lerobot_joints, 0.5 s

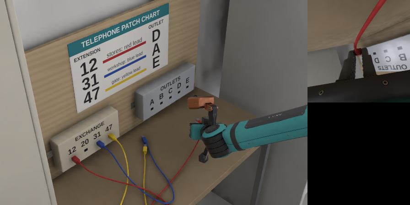R joints -30 -6 131 -85 48 120, 640 144 65, 81 -39 -44, 47 88 8, 14. Camera -180 904 955, 67 -46 -58, -57 -82 0
{"j1.pos": -30.1, "j2.pos": -6.4, "j3.pos": 130.7, "j4.pos": -84.5, "j5.pos": 48.3, "j6.pos": 119.7, "grip.pos": 13}

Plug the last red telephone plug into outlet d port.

{"j1.pos": -16.4, "j2.pos": -7.0, "j3.pos": 132.5, "j4.pos": -132.0, "j5.pos": 27.0, "j6.pos": 144.7, "grip.pos": 0}
